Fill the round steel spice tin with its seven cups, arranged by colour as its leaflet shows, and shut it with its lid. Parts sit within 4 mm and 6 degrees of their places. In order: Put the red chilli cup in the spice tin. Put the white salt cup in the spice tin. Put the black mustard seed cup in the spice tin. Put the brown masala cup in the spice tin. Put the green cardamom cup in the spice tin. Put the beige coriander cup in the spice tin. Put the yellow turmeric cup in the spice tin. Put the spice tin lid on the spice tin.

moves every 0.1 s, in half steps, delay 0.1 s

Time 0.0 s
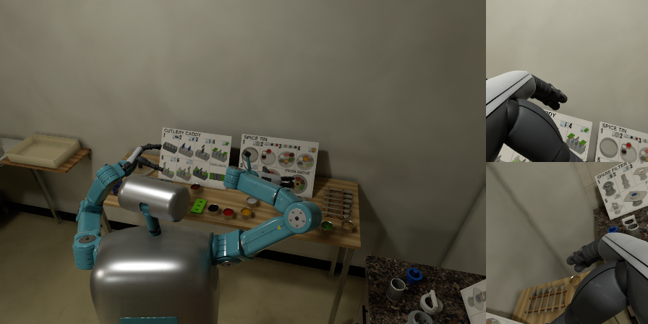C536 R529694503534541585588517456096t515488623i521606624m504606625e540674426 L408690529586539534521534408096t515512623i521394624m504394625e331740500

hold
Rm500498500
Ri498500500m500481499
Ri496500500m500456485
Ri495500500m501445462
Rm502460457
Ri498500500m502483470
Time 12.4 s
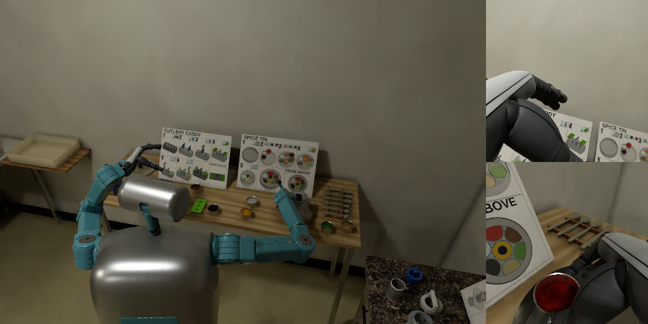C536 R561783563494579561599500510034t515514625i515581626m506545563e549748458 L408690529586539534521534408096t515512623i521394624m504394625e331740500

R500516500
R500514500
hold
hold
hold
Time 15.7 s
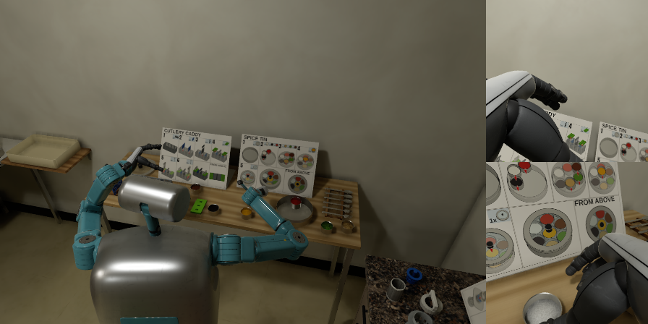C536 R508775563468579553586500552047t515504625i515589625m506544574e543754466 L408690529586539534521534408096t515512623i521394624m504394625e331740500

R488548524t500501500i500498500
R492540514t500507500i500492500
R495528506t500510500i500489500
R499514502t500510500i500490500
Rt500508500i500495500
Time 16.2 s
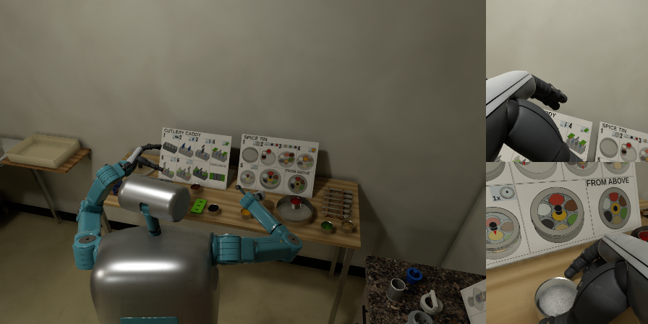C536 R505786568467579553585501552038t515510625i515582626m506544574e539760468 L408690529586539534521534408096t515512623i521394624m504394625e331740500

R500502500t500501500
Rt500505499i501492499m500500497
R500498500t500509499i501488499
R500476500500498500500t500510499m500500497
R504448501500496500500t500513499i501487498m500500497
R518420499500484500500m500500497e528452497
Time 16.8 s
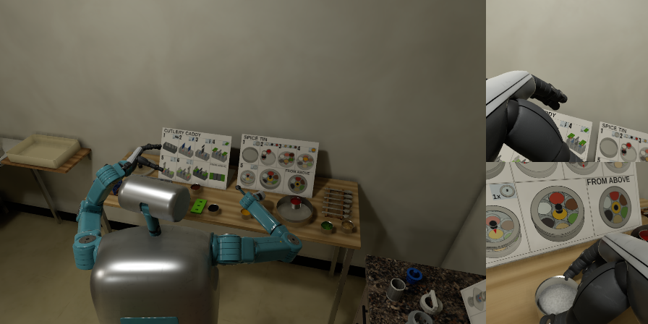C536 R505785568467579552585501552035t515511624i515579626m506544571e539760468 L408690529586539534521534408096t515512623i521394624m504394625e331740500

R538408495498472499500m500500497e545434480
R563422489500464500500t501513499m500500497e553426460
R585448487500462500500
R602474485500462500500m500500497
R612494482500464500500
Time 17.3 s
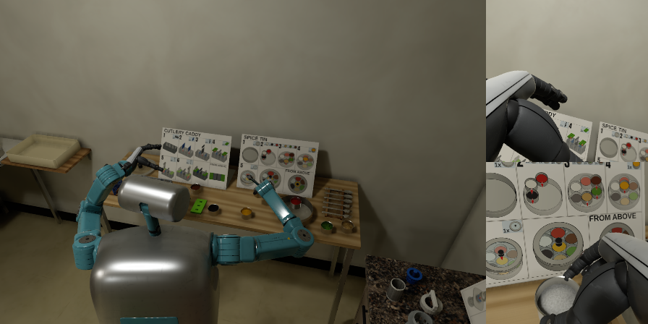C536 R517767566456579542570501572035t515511624i515578625m506544567e550745461 L408690529586539534521534408096t515512623i521394624m504394625e331740500

R613512481500464500500
R609522483500466500500m500501498
R587524488502472501500
R556524491503480500500
R528514494501488498500
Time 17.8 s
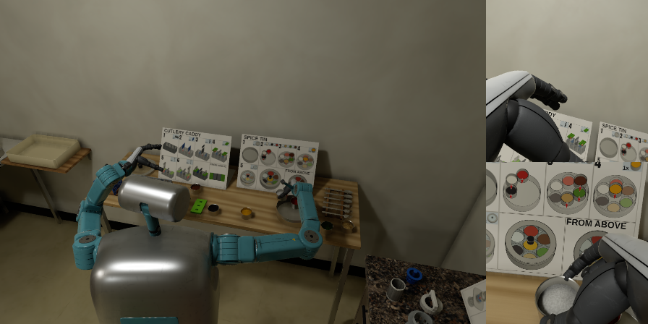C536 R545769561445579527545501589036t515511624i515578625m506545563e554738454 L408690529586539534521534408096t515512623i521394624m504394625e331740500

hold
hold
hold
R499512502
R497522500
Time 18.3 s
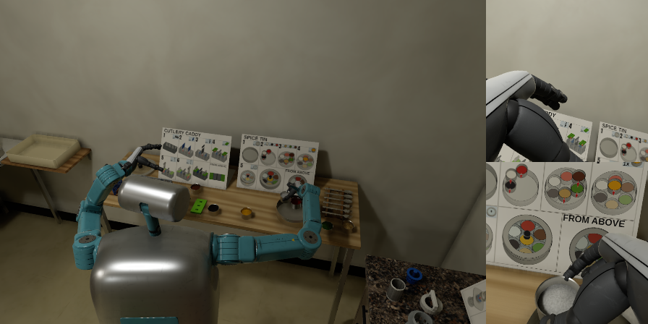C536 R548771560444579525540500592036t515511624i515578625m506545563e553739455 L408690529586539534521534408096t515512623i521394624m504394625e331740500

R497528500
R500526500
R500526500
R500526500
R500526500
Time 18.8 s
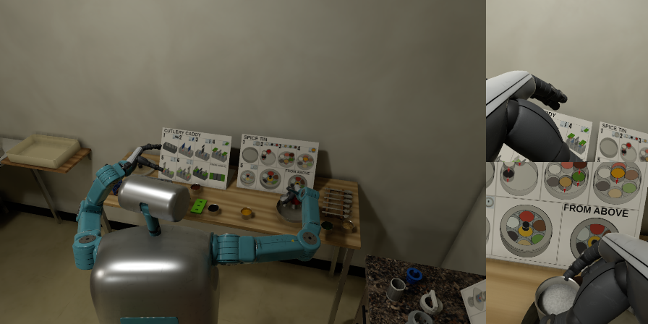C536 R548778560444579525540500592036t515511624i515578625m506545563e553742455 L408690529586539534521534408096t515512623i521394624m504394625e331740500

R500526500
R500524500
R500522500
R500516500
R500512500
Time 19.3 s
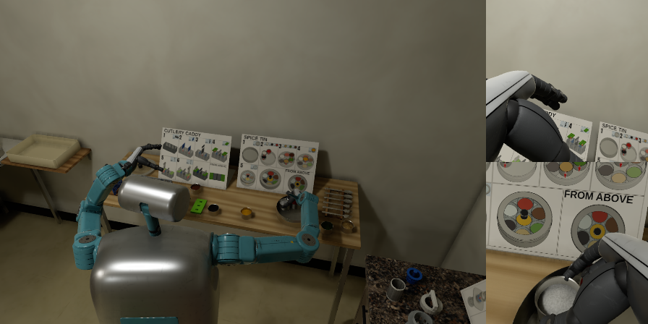C536 R548784560444579525540500592036t515511624i515578625m506545563e552744455 L408690529586539534521534408096t515512623i521394624m504394625e331740500

R500506500
hold
hold
R500502500t501507500i500494500
Rt499500500i500499500
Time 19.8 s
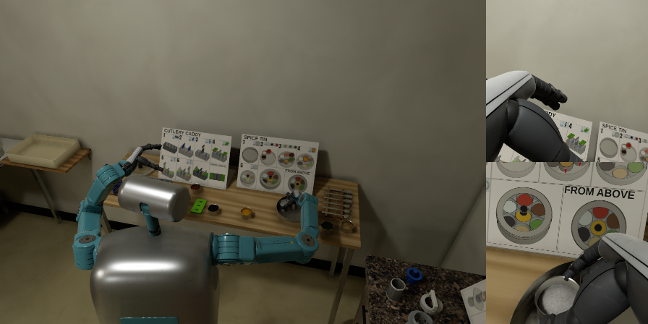C536 R548786560444579525540500592036t515511624i515578625m506545563e551745455 L408690529586539534521534408096t515512623i521394624m504394625e331740500

Rt500499500i500501500
Rt499498500i500501500
Rt500498500i500502500
Rt500498500i500502500
hold
Rt500501500i500503500m500499504
R500486500m500500506
R500464500m500500506
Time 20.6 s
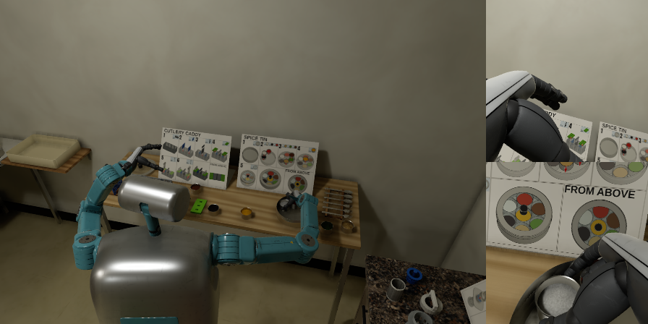C536 R548786560444579525540500592041t515508625i515582625m506544564e551745455 L408690529586539534521534408096t515512623i521394624m504394625e331740500

R496438499501498498500t500496500i500506500m500500506
R484418500501494496500m500499505
R459424500499488492500m500499504
R424452498499480486500
R399476498498476483500m500500501
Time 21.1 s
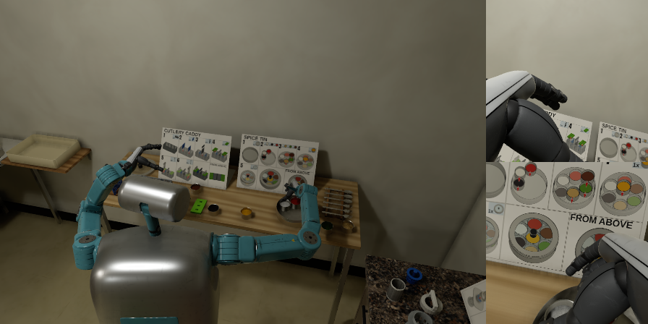C536 R544770560446581522536499593046t515505625i515589625m506543573e553739455 L408690529586539534521534408096t515512623i521394624m504394625e331740500

R387490496498476483500e496498515
R386496495498476483500
R386498495500476484500
R384500497499476486500
R384500497497478485500
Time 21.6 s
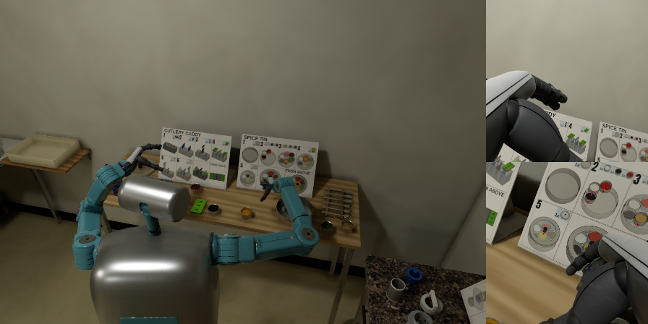C536 R516767558456589511515496599047t515505625i515589625m506543574e551740460 L408690529586539534521534408096t515512623i521394624m504394625e331740500

R386498498498478483500
R387498496500476484500
R386500495500476484500
R386504495498476483500
R387510496498476483500
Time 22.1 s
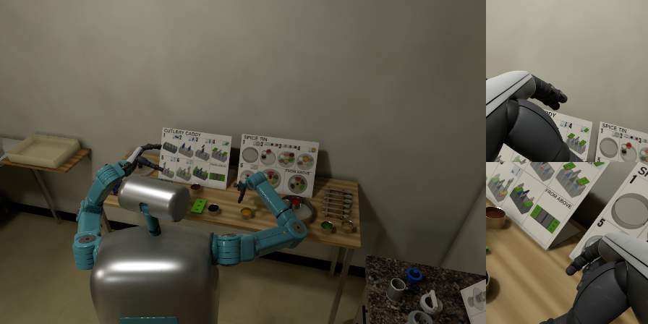C536 R486768557468595502493496600047t515505625i515589625m506543574e542746475 L408690529586539534521534408096t515512623i521394624m504394625e331740500

R390520496500478484500
R403526496499480486500
R427524498499484489500e457506537
R456516498499490494500
R481508498
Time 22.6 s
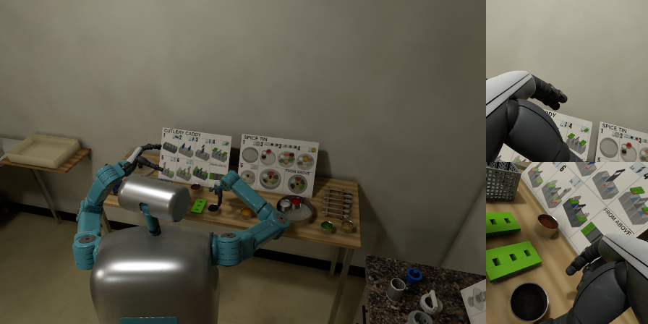C536 R460773556482598496474500597047t515505625i515589625m506543574e527750489 L408690529586539534521534408096t515512623i521394624m504394625e331740500

hold
R502500501500500500500
hold
R498510499
R493532497
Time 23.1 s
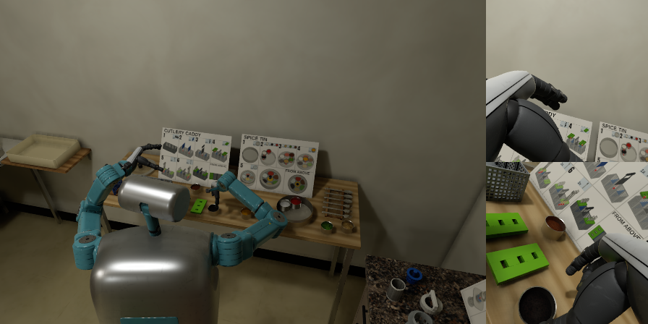C536 R457774555483598495472500596047t515505625i515589625m506543574e526750490 L408690529586539534521534408096t515512623i521394624m504394625e331740500

R489546494
R488550496
R491544495t500505500i500495500
R494532498t500510500i500489500
R497520497t500511500i500488500
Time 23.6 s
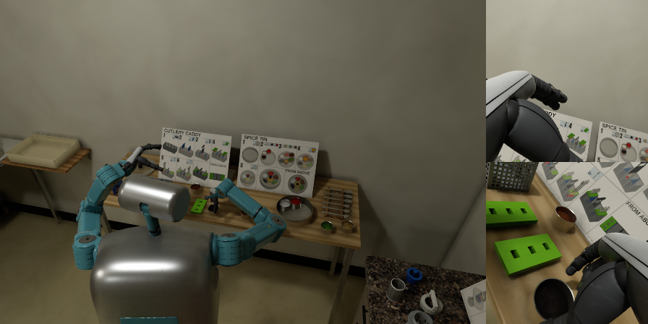C536 R455784554483598495472500596046t515505625i515588625m506543574e525755488 L408690529586539534521534408096t515512623i521394624m504394625e331740500

Rt500500499i500499500
R500502500t500503500i501497500m500500499
Rt500508499i501492499m500500497
Rt501511499i501489499
R500488500m500500497
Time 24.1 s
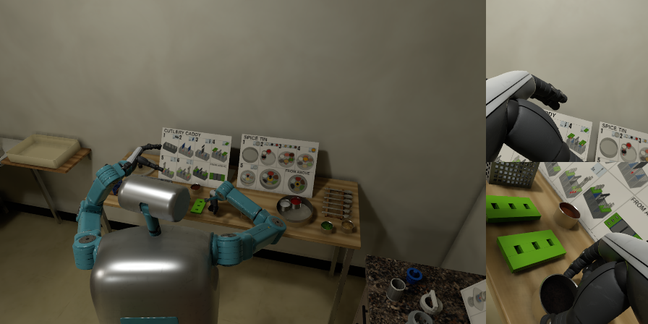C536 R455787554483598495472500596035t515512624i515580625m506543572e525756488 L408690529586539534521534408096t515512623i521394624m504394625e331740500

R500466500t501513499i501487499m500500497
R508438499m500500497
R523414498501498498500m500500497
R545412495501496498500
R570430493500494500500m500500497
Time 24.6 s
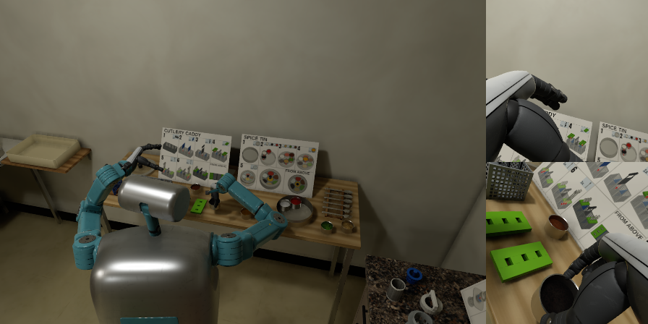C536 R458772554484599496471499596034t515513624i515580626m506544568e526751489 L408690529586539534521534408096t515512623i521394624m504394625e331740500

R592456492499494502500e556464463
R603480490500494500500m500500497
R608496490498496499500
R610502488498496499500
R610500491500496500500m500501499
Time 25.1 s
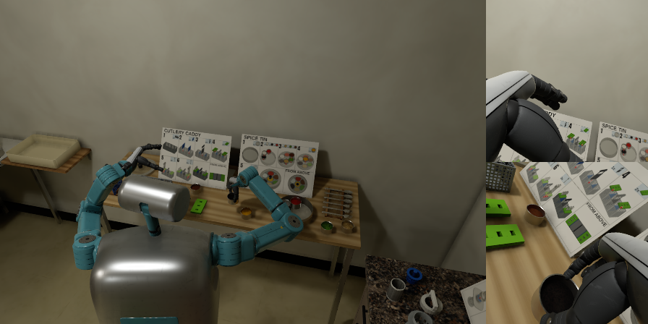C536 R484764551484599495467500594034t515513624i515580626m506544564e540743479 L408690529586539534521534408096t515512623i521394624m504394625e331740500

R610498491500496500500
R610498488500496500500
R610500488498496499500
R610502488498496499500
R608506490500496500500
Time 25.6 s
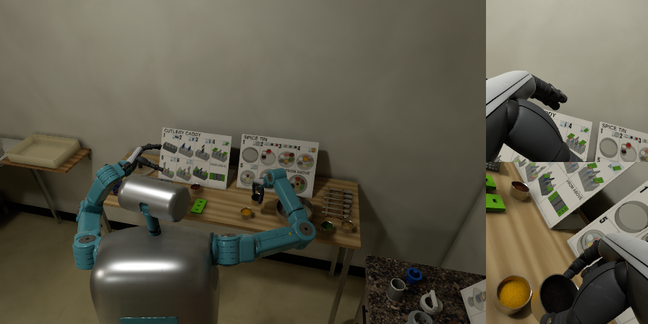C536 R513764549484599494463500593034t515513624i515580626m506545563e550738465 L408690529586539534521534408096t515512623i521394624m504394625e331740500

R608514490500496500500
R606522490498496499500
R590524490498496499500
R566524494
R541516497501498498500
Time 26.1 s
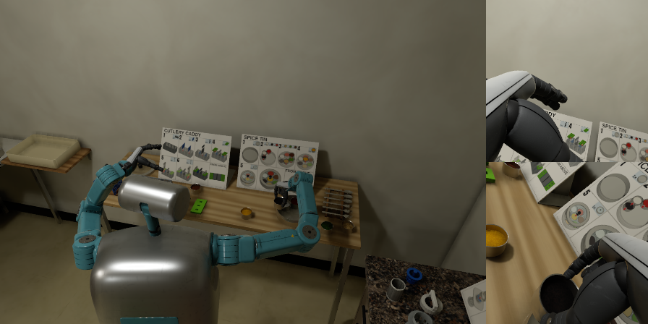C536 R539769546484598493460500592034t515513624i515580626m506545563e553736459 L408690529586539534521534408096t515512623i521394624m504394625e331740500

R517508498
hold
hold
R501510498
R501520498497500500500
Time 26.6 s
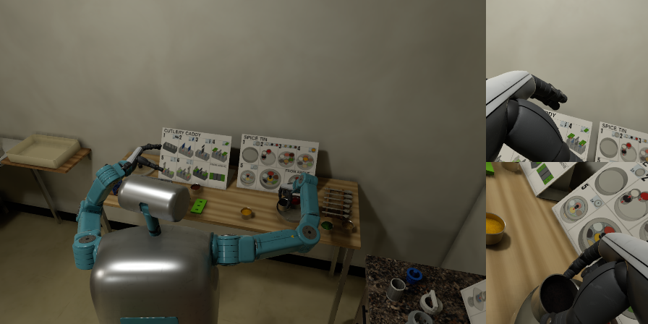C536 R543771546485599493459500591034t515513624i515580626m506545563e553736459 L408690529586539534521534408096t515512623i521394624m504394625e331740500

R501526498
R500528500
R500526500e501500496
R500526500
R500526500
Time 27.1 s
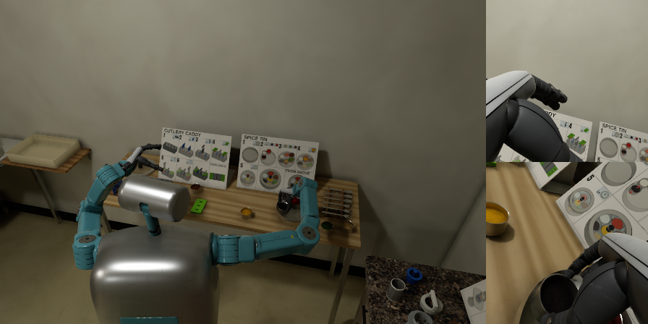C536 R543778546484598492459501591034t515513624i515580626m506545563e552738459 L408690529586539534521534408096t515512623i521394624m504394625e331740500

R500526500
R500522500
R500520500
R500518500
R500514500
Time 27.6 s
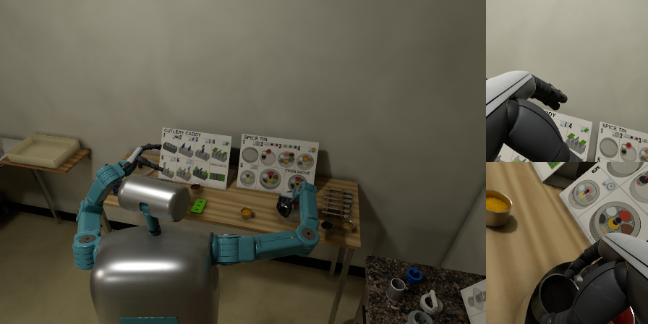C536 R543784546484598492459501591034t515513624i515580626m506545563e552739459 L408690529586539534521534408096t515512623i521394624m504394625e331740500

hold
R500502500
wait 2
Lm500501500
Li498500500m500515500
Li496500500m500547485
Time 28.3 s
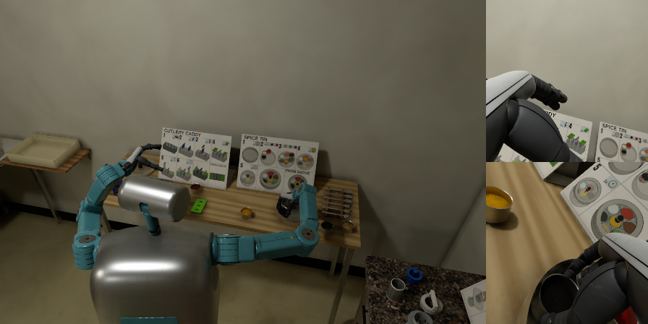C536 R543785546484598492459501591034t515513624i515580626m506545563e552740459 L408690529586539534521534408096t515512623i521394624m504395625e331740500

Li495500500m501554465
Lm502540454
Li498500500m502517465
hold
hold
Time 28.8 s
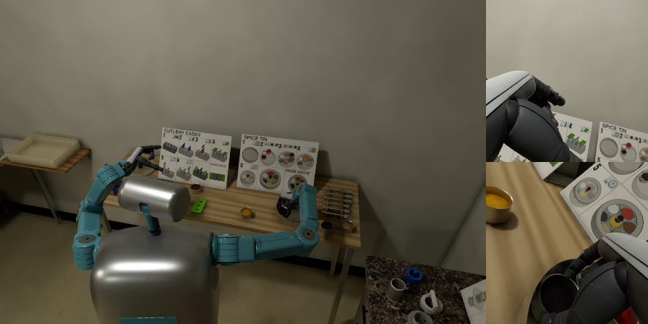C536 R543785546484598492459501591034t515513624i515580626m506545563e552740459 L408690529586539534521534408072t515512623i516395624m506456577e331740500

hold
Rt500506500i500494500
Rt500499500i500499500
Ri500501500
Rt500499500i500502500
Rt500499500i500502500
Rt500498500i500503500
Rt500498500i500502500
Rm500499503
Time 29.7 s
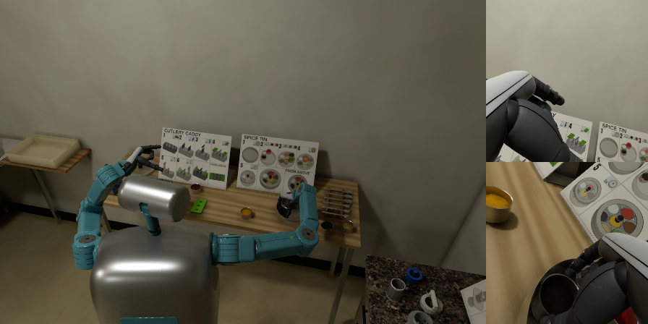C536 R543785546484598492459501591040t515510624i515584626m506545563e552740459 L408690529586539534521534408072t515512623i516394624m506457575e331740500

R500488500m500500506 L501510508499500502500t500495501i500505501
R500466500m500499507 L505528522496498505500t500489501i500511501
R493444505m500500506 L507548539492498507500t500488501i500512501
R482428513t500501500m500500505 L510568554488496508500t500489500i500506500
R462424528 L513582567487496510500t500495500i500505500
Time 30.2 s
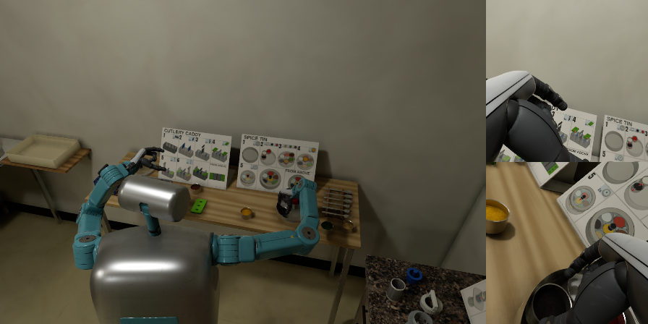C536 R542777546485598492459501591040t515509624i515584626m506543571e552738459 L409698535584544533520531407054t515501624i516407625m506457575e331744499

R443430542m500500502 L513586570488496511500t500497500i500505500
R431436550 L514586568488496511500t500488500i500514500m500500497
R429436553 L514584568487494510500t500499500i500501500m500499500
R428436555502500501500 L514584568486494511500m500500501
R428436555 L514586568487496513500e513514500
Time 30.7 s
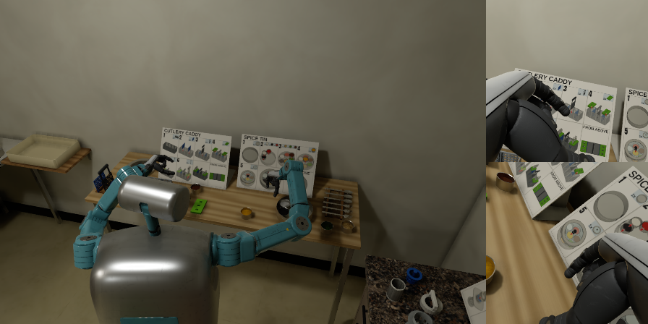C536 R526759558484598492459501591040t515509624i515584626m506544574e546736472 L412721553578555530522521405042t515492625i516415625m506456573e333753496

R429436553 L513586570488496511500e516512503
R430436552 L513584570487494510500e523510503
R438444545 L514584568487494510500e531508507
R452458534 L514584568488496511500e534504509
R472476521 L514586568487496513500e538502513
